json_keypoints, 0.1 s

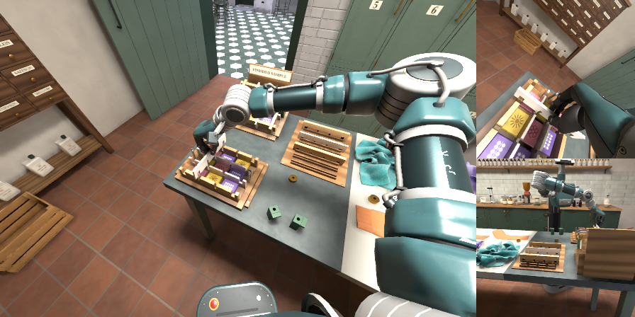R 526 44 113, 0 -3 -100, 50 87 -3, 2, tips 15 37 125, 23 55 125, 6 53 125, -10 40 64, -20 36 58. Base. Camera 129 -11 555, 62 -6 -78, -10 -99 0
{"arm": {"points": [526.4, 47.6, 233.1, 520.5, 34.5, 113.4, 531.5, 53.5, 112.8], "thumb": [15.2, 37.0, 124.6], "index": [23.1, 54.6, 125.2], "middle": [6.4, 53.4, 125.3], "ring": [-9.6, 39.8, 64.3], "little": [-20.3, 35.6, 58.4]}, "base": [0.0, 0.0, 0.000]}

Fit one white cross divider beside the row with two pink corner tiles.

{"arm": {"points": [527.5, 50.2, 224.6, 521.5, 36.3, 105.1, 531.2, 53.8, 104.3], "thumb": [15.5, 45.8, 122.1], "index": [22.8, 51.6, 123.7], "middle": [5.8, 47.7, 122.5], "ring": [-9.7, 39.9, 64.2], "little": [-19.9, 35.5, 58.4]}}
